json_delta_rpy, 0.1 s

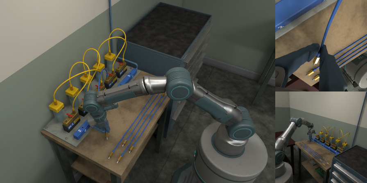R 619 255 45, -11 -20 -97, -75 -63 21, 7. Base. Camera 175 866 1051, 30 -65 -70, -90 -44 3

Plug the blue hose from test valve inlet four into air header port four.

{"arm": {"position": {"x": 4.2, "y": -17.1, "z": 8.7}, "rotation": {"roll": -4.5, "pitch": -2.7, "yaw": -0.4}, "grip": 0.00}}
